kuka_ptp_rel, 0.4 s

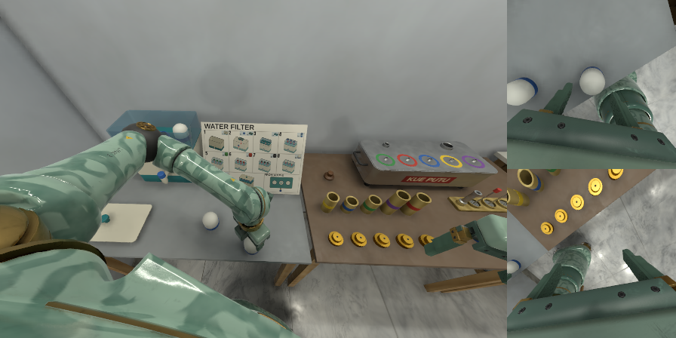R joints 94 72 -88 124 -126 110 -163, 385 -318 270, 0 0 -100, 0 -100 0, 110. L joints 77 35 -109 123 86 -89 95, 317 120 88, 0 0 -100, -45 -89 0, 69. Torso joints 344. Base. Head 24 48. Camera 136 32 638, 61 27 -74, 41 -91 0

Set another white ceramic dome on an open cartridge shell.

L: PTP_REL {A1 -1.34, A2 -0.30, A3 -0.20, A4 -1.29, A5 -1.50, A6 0.77, A7 -0.73}
